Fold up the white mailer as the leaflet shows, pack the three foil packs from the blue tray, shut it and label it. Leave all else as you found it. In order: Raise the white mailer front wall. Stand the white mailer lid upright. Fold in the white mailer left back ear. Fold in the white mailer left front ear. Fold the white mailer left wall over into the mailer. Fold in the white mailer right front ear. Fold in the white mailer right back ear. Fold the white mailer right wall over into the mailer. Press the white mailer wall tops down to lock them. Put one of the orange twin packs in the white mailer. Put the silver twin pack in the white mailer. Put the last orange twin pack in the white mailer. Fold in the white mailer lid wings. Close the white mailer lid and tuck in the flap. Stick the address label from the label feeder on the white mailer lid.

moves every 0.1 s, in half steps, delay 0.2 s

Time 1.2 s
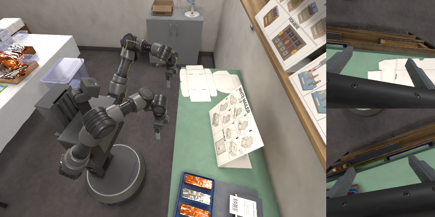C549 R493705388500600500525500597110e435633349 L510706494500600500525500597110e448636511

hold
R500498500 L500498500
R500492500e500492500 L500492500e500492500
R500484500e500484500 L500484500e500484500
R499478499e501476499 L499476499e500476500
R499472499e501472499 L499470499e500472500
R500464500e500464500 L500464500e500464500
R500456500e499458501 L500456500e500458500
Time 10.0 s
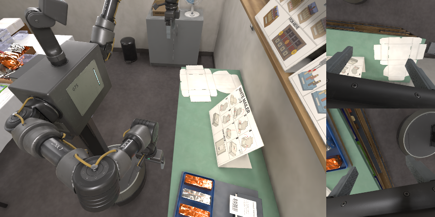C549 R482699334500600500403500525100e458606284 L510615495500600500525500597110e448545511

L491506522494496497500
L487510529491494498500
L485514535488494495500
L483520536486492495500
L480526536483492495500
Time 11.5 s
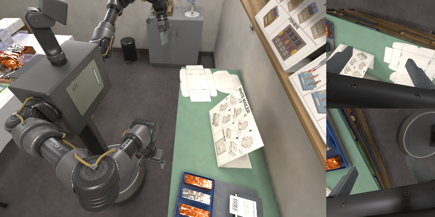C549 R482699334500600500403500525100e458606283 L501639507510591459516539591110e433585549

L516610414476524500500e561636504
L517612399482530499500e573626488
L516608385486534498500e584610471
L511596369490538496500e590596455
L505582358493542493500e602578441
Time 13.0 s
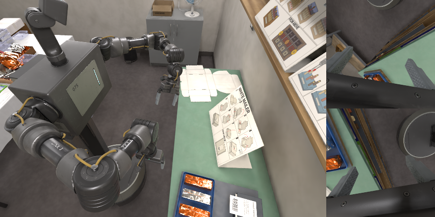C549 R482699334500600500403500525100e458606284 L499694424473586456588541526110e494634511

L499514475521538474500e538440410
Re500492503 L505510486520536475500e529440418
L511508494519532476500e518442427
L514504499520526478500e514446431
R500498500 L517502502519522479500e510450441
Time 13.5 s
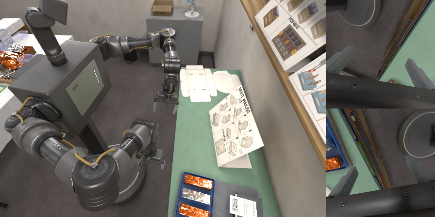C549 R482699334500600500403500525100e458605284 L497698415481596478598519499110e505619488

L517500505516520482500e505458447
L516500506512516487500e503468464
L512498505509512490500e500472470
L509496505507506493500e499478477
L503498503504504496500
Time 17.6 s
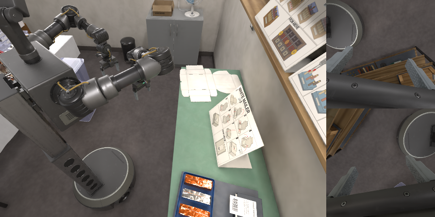C549 R463699455500600500433500426100e496605411 L400699511500600500567500575110e352605540

R501504511 L499506510 B541502551
B550502560
B556503566
R499500501500498500500 B561504573
L499500501 B564504578
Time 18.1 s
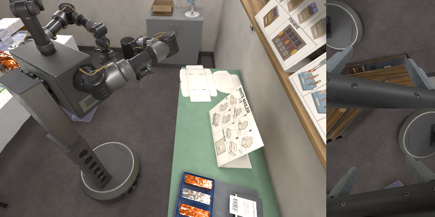C549 R464699490500600500447500415100e504605446 L392699534500600500553500585110e342605553

B567505579
R497500503 B567505580
B566505578
B563505574
B559504569
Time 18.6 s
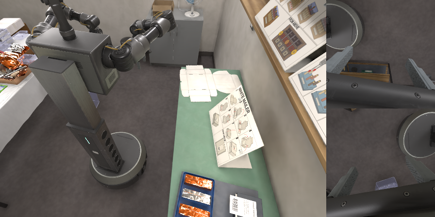C549 R452699546499600500474500403100e503605514 L370699568500600500526500596110e318605571

B553503562
B545503552
R501498496 B536502543
L501496496 B527501530
B516501518
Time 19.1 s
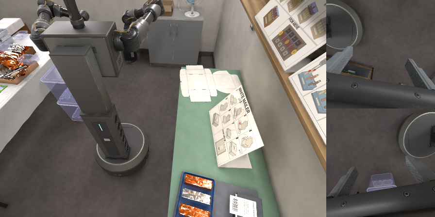C549 R431699588500600500497500400100e487605571 L346699590500600499503501600110e293605581

R505498494 B507501507
R505498494500502500500 L505498494 B502501498
L504498496 B503501490
B505501484
B508501476
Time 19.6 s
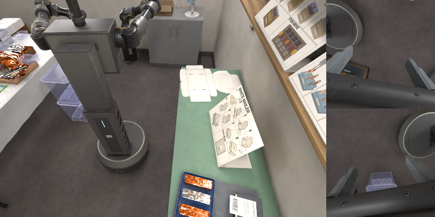C549 R427699595500600500500500400100e481605585 L342699594500600500500500600110e288605584

R502502504 L502502504 B510500469
B512500462
B514500457
B517500451
R501500499 L501500501 B519500444
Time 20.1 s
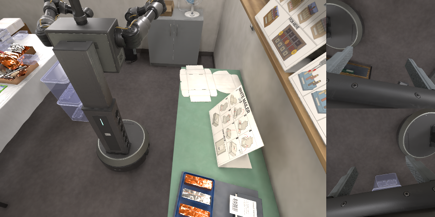C549 R439699595500600500490500400100e491605580 L355699603500600500510500600110e298605597

B520499438
B522499432
B524499429
L503498497 B525499424
B526498419
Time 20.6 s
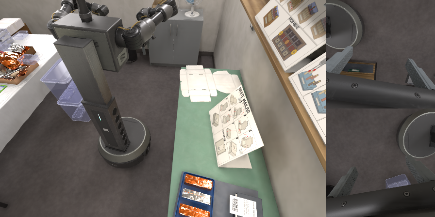C549 R460699592500600500472500404100e510605567 L379699616500600500528500596110e324605621

B528498415
B529498413
B529498411
R501500499 B530497409
B530497408
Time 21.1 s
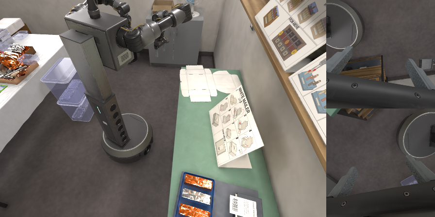C549 R494699579500600500444500417100e531605543 L424699627500600500556500583110e368605647

B530497410
B531497410
B531497410
R501500499 B530497411
B529497413
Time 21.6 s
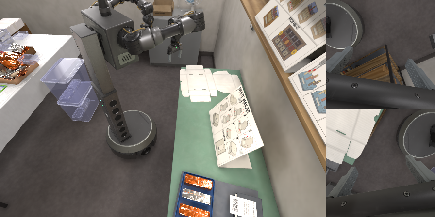C549 R523699554500600500420500439100e546605508 L472699622500600500579500561110e425605659

B529497417
B528497419
B527497422
B525497427
B525498432
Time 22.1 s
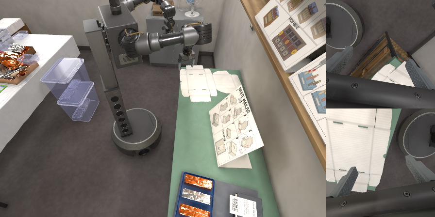C549 R542699523500600500406500467100e550605472 L514699604500600500594500533110e481605653

B523498436
R499498501 B521498440
B519498445
B517498451
R499500501 B515498457
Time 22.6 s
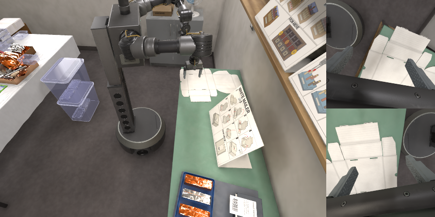C549 R549699498500600500401500489100e545605443 L540699583500600500599500512110e523605636

B513499462
L497500503 B511499469
B509499474
B507499480
R499498501 B504499487
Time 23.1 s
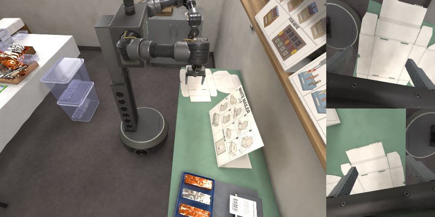C549 R551699479500600500400500505100e538605427 L555699564500600500600500495110e547605620

L499498501 B502499493
R499498504
hold
hold
hold
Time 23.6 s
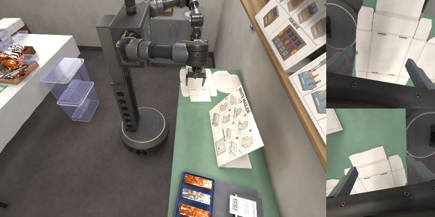C549 R551699476500600500400500508100e536605423 L558699561500600500600500492110e552605616

R485508540504498493500 L505540480486498501497 B500500500
R470518584509496487500 L510582463472496501493
R460528612511494483500 L514608458463494502500
R466532612511494483500 L516608458462492500497
R465542606511494483500e527540587 L515606457462492500500e482604532
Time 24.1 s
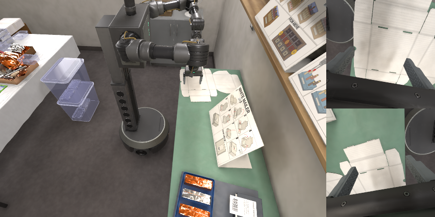C549 R548701486506600504400506507100e538607427 L559709555499599488600500494103e552613618

R465550598513494482500 L512600454465494500500
R466558591513494482500 L509564470477496498500
R470562586513494480500 L504528487489498498500
R475566580513494480500
R478572575513494480500
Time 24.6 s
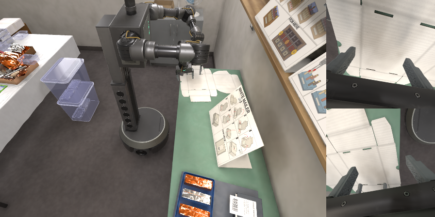C549 R539713512520597514402520503100e545619448 L562731547499593464600500498100e549636625

R485578564511496483500e490586553
R487584556508496488500e484582545
R491592546
R493592537
R495576520501500499500
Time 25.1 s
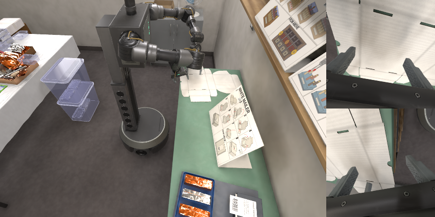C549 R535730528532592523406533501100e543640464 L562731547500593463600500499100e548637626

R499552504
R503526497
R497510497
R481506497e498502509
R462506498
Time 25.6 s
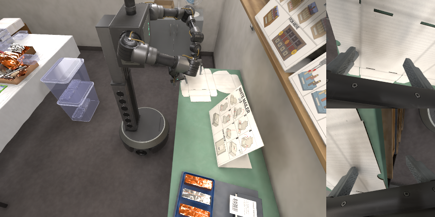C549 R534746533534591524406535501100e539654466 L562731547500593463600500499100e548637626

R448506498
R442506498
R440506497
R445502498
R464488497
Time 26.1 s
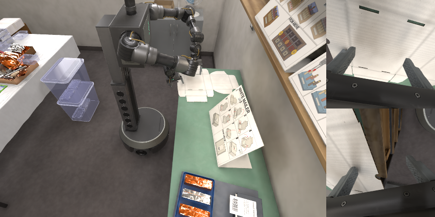C549 R525746533535590524407536502100e538656470 L562731547500593463600500499100e548637626

R483474498
R499474499
hold
hold
hold
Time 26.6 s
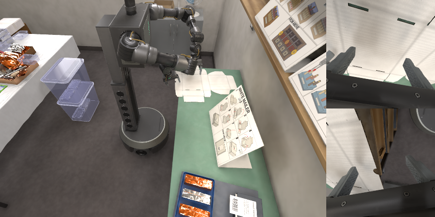C549 R519742533534591524406534501100e537657474 L562731547500593463600500499100e548637626

R521506495498502487487e499498513 L493518472493502502500
R541510491499504475480 L486536450486504501500
R549510491500504473500e493518499 L488546451484504499500
R545508495499502480500e493526480 L494540471487502499500
R544508497499502489500 L497534486
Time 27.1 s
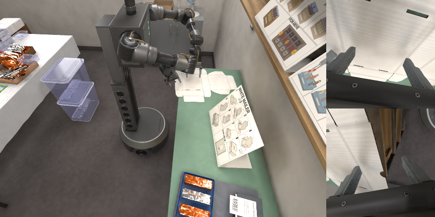C549 R524743532543587523410544502080e536657476 L560736540498590457600500497100e548641623

R537504498 L498526496
R527488497 L500514500
R517474499
R511462499 L499508501500500500500
R507456501e514464518
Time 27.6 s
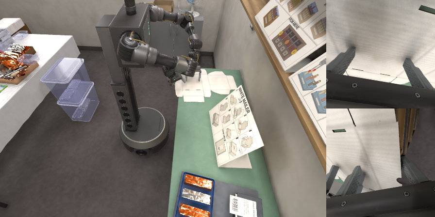C549 R533743531549584522413550503080e537658471 L560741538498588453600500496100e547648622

R510454501e515456522 L499508501
R514454499e513456515
R524456500
R531460499501500501486
R528478499501500511500
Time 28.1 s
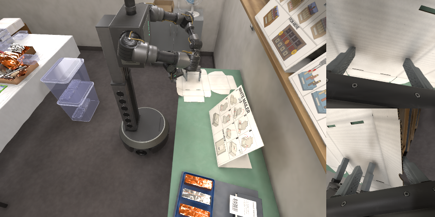C549 R535733531549584522413550503080e539650473 L560741538498588453600500496100e547648622

R518498501500500521466
R508516500500500530500
R504528501502500537460
R501532501503500541460
R500528500503500541460
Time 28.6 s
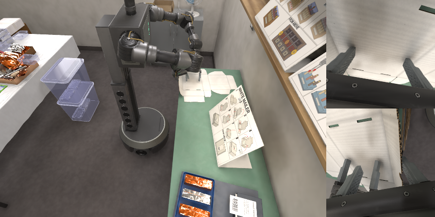C549 R539731531535591522407535503071e542645465 L560741538498588453600500496099e547648622

R496522499502500540465
R493518499500502538500
R494510500501502525500e500500494
R499506499502500513500
hold
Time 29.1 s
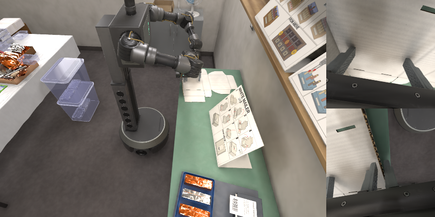C549 R537737531503597524400502504015e541648457 L560741538498588453600500496100e547648622

R504502498500500500485
hold
hold
R496502499
hold
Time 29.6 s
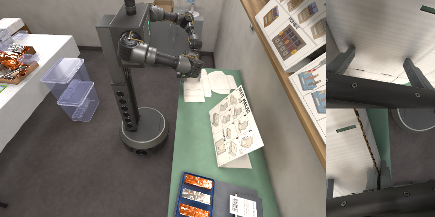C549 R538737531502597525400501504003e541648457 L560741538498588453600500496100e547648622

hold
L509486508
L523468510
L551468492501502499500
R497502497 L569484471503504497500e526476445
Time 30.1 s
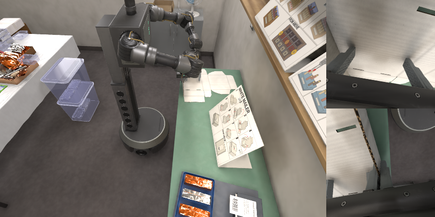C549 R537737531502597525400501504002e541648457 L561740538498588453600500496100e547648623

R495502482500502503500 L583494456504506496500
R495502463500504503500 L587494455504506496500
R494502454499508501500 L587496455504506496500
R491502454499508501500 L587494455504506496500
R489502455499506501500 L584494458504506496500
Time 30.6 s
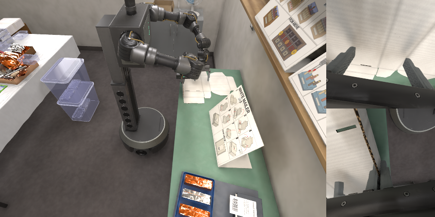C549 R537737527502597525400501505002e541648454 L579736531498589455600498492100e552643610

R492502455499506501500 L579496461504504496500
R494502454499508501500 L552498472
R494502456 L521502489
R495502473500504503500 L501520501
L499536504500500497500
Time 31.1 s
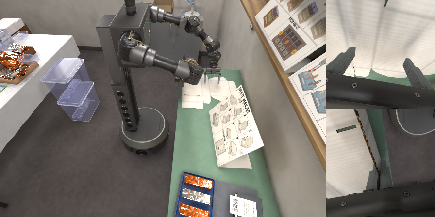C549 R535737515503597524401501511002e539648443 L596735521499590457599496488100e554642587

L499536501
R500496500 L503524500
R507462498500500506500e510466498
R514422497501500511500e517434494 L500508500
R528400496501502514500e518418489
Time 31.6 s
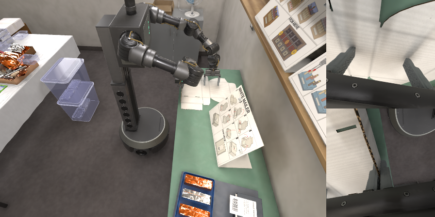C549 R534736513503597524401500512002e538648439 L596741522499590457599495488100e552646584

R539402495502502513500e512424487
R552408496502502513500e510428492
R564414496502502513500
R575422492502502513500
R583432492502502513500
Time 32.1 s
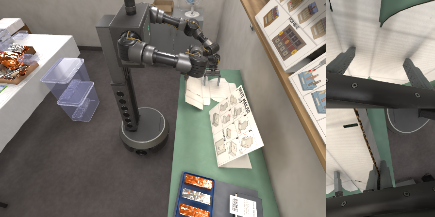C549 R542713512490596525401487511002e541631437 L596741522499590457599495488100e552646584

R593442490501502511500
R597452491502502510500
R603466491502504510500
R600478491502504510500
R568490494500504506500
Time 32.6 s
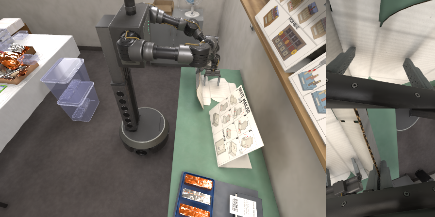C549 R563698509478594527404474510002e543618441 L596741521499590457599495488100e552646584

R527500497500504497500
R468510503498502490500e494504459
R427520506498502485500e491514427
R407534510498502479500
R407544510497502476500
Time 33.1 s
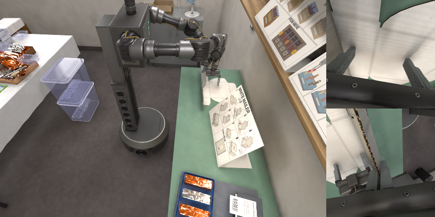C549 R569696509477593527404473511002e544615448 L596741522499590457599495488100e552646584

R413556510497502473500
R423558511496500472500 L502502504500500497484
R448546507498500479500 L508474518495500493500
R475528504498500487500 L513444536489502485467
R486516503498500493500 L521432551485502481500
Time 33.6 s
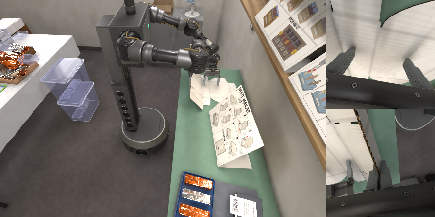C549 R547707511499597525401496512002e542623436 L596740522500590457599494488100e552646584

R485512505498500493500 L518446560482502481466e497472611
R485512502498500493500 L523460570481504482500
R487512499498500493500 L525468577481504482478
R489512501498500493500 L529476578481504482500
R489512503498500493500 L528486574482504481480
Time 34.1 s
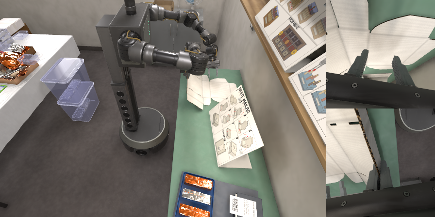C549 R543711512505597524401502512002e542627437 L601728534511584446597479488050e553639609

R492508503 L523496564485504481500
L518504552488504484480
L518514543491502483500
R497506497500500500500 L514520535492502485500
R483528498498500487500e502514515 L507516522
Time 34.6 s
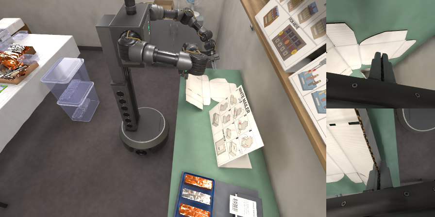C549 R541713512510597523401507512002e542629438 L608725552522572434592462489000e546642627

R468550503495500476500 L502508510
R462562506496500469500
R468562503496500469500 L500500500
R475562501496500469500
R480560501496500469500
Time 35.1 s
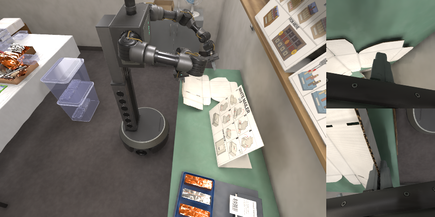C549 R536723513526594521404524512002e542635444 L609728556526569432589456489000e544645630

R483560501494500468500e491558581
R487556502496498469500e489540593
R494534503496498480500e493518570
Re497504533
hold
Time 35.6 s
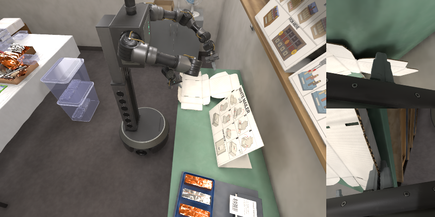C549 R532737513550584519414549511002e540650461 L609728556526569432589457489000e544645630

R500504497
hold
hold
R500504497499500501520
hold
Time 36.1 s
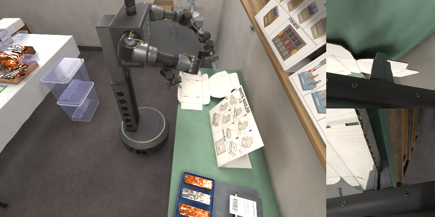C549 R531737514552584519414551510002e540651466 L609728556526569432589456489000e544645630

hold
hold
R496494502500500500519
R480472504e504474561
R464448507501500501523e501416644
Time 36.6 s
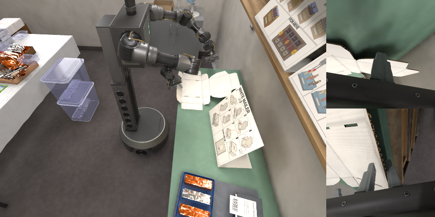C549 R531738513551584518414550510029e540651466 L609728556526569432589457489000e544645630

R466440504500500503500e497388654
R480446498497502506516e496396599
R495464473496502516500e517420475
R510478444498502523500e537446352 Le504494498
R522484423500502530511e533468268
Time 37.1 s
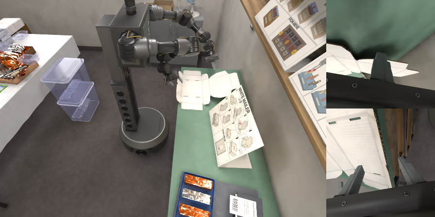C549 R525726514549585519413548510072e540634489 L609728557526569432589456490000e544646630

R528486409501500531500e505480236
R531490404503500532510
R538494402503500530500
R545502403501500528507
R555518404501500525500
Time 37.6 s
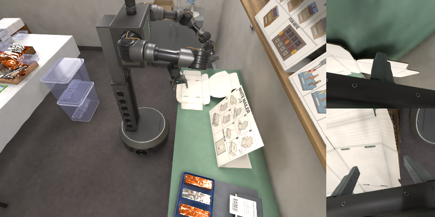C549 R531723493526595518404525512093e543625441 L609728556525569432589457489000e544645630

R560534411501500520507e452504410
R558550418499500518500e466518445
R552556431498500517503e476538467
R535556456499500513500e485544484
R516552479500500508500e494542500
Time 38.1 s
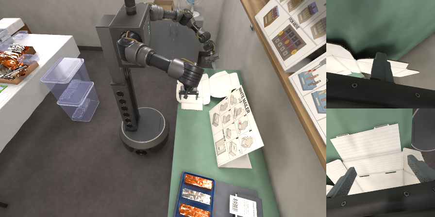C549 R545731471507598518401505511110e530625411 L609728556526569432589457489000e544645630

R504550496e502536513
R501544499499502501500e502534513
R500528500e500520506
hold
hold
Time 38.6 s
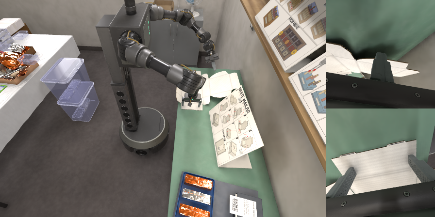C549 R548742467502598517401500511109e529634410 L609728556526569432589456489000e544645630

hold
hold
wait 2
L504502498
hold
hold
